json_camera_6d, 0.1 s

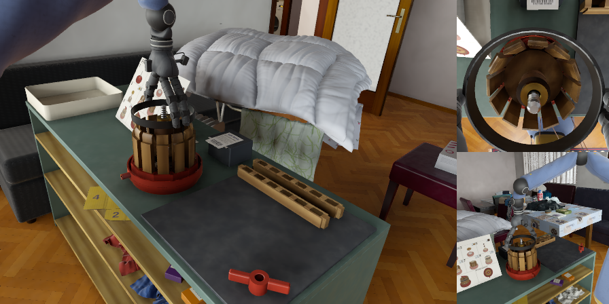R -191 -122 1008, -6 88 46, 60 40 -69, 152, tips 0 -102 170, 15 102 171, -15 102 170. Base. Camera 600, 6 -88 -47
{"arm": {"position": [-0.191, -0.122, 1.008], "rotation": [0.797, -0.238, 0.555, 0.601, 0.403, -0.690], "gripper": 0.152, "thumb": [0.000, -0.102, 0.170], "index": [0.015, 0.102, 0.171], "middle": [-0.015, 0.102, 0.170]}, "base": [0.000, 0.000, 0.000]}

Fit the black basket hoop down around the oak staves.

{"arm": {"position": [-0.191, -0.116, 1.010], "rotation": [0.797, -0.241, 0.554, 0.601, 0.408, -0.687], "gripper": 0.152, "thumb": [0.000, -0.072, 0.181], "index": [0.015, 0.078, 0.179], "middle": [-0.015, 0.078, 0.180]}, "base": [0.000, 0.000, 0.000]}
